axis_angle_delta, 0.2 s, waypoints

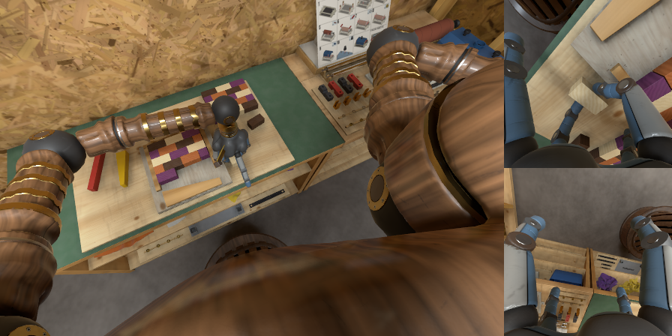R 70 -748 228, 0 0 -100, 46 89 0, 195, tips 0 -110 179, 109 0 179, 0 109 179, -109 0 179. L 504 -107 52, 0 0 -100, -9 100 0, 30, tips 0 26 178, 136 0 165, 0 -24 178, -135 0 166. Base. Camera 93 -27 835, 39 -15 -91, -37 -93 0

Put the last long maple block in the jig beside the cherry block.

right position: 0.0 0.0 0.0; index: 0.0 0.0 0.0; ring: 0.0 0.0 0.0
left position: -0.2 1.4 4.2; rotation: 0.01 0.01 1.00 7.0; gripper: 1.6; thumb: 0.0 -1.2 -0.6; index: -0.8 0.0 0.5; middle: 0.0 1.5 -0.8; ring: 0.8 0.0 0.5
base: 0.0 0.0 0.0
